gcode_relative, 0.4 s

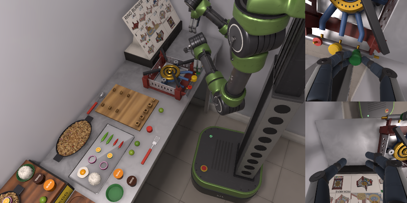R 361 -360 1070, 4 -1 -100, 13 99 -1, 44, tips 0 -32 145, 12 30 146, -12 30 147. L 291 -152 966, -2 7 -100, 1 -100 -7, 23, tips 0 20 145, 12 -18 146, -12 -21 147. Base. Camera 134 847 2011, 26 -54 -80, -95 -31 -9

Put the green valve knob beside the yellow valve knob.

T2 G91 G1 X0.1 Y-0.5 Z-12.5 A-0.2 B0.5 C0.0 S8.0
T2 M100 (thumb) 0.0 0.8 1.1
T2 M100 (middle) 0.0 1.1 -1.0
